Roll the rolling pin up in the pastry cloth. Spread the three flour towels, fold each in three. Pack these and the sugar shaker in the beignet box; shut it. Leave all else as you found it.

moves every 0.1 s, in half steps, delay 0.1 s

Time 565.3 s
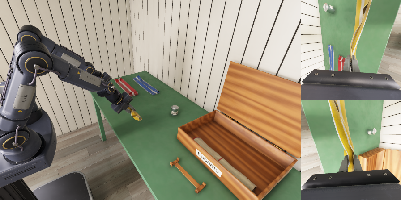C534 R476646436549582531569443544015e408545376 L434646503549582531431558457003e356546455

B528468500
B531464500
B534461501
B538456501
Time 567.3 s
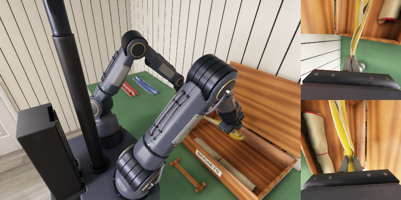C534 R605646398548582531569443544015e534545338 L563646464548582531431557456003e481545417

B533462500
B529466500
B525470500
B522475500
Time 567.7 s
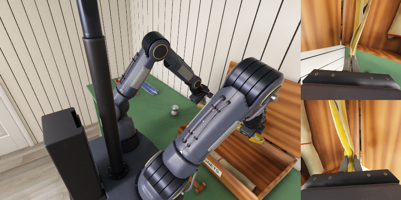C534 R625646392548582531569443544015e555545332 L583646459548582531431557456003e502545411

B518480500
B513484500
B509489500
B505494500
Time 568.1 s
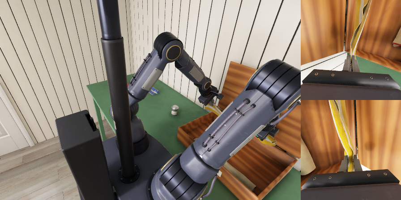C534 R636646389548582531569443544015e566545329 L594646455548582531431557456003e514545407

hold
hold
hold
hold
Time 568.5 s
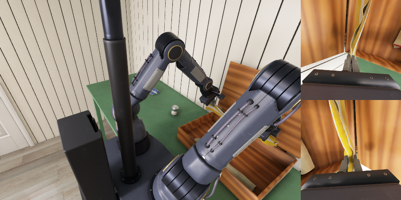C534 R636646389548582531569443544015e568545328 L594646455548582531431558456003e516545406

hold
hold
hold
R514514502502500499500 L516514501
R534532505500500497500 L535532504500500497500
